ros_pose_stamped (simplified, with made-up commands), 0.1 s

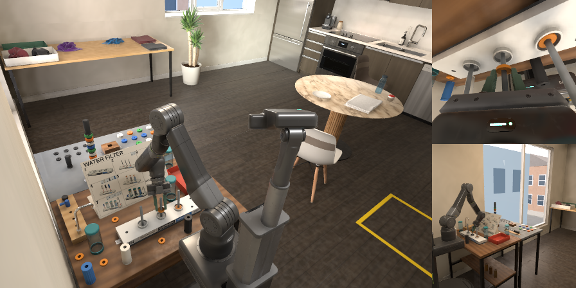R 387 107 100, -53 15 -84, -28 -96 0, 32. Base. Camera -510 480 1141, 66 -50 -56, -55 -83 8
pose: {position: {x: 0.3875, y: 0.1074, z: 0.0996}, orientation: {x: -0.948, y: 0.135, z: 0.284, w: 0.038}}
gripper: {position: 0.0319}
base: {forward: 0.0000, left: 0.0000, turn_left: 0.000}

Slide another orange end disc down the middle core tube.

pose: {position: {x: 0.3876, y: 0.1074, z: 0.0750}, orientation: {x: -0.949, y: 0.136, z: 0.282, w: 0.039}}
gripper: {position: 0.0202}
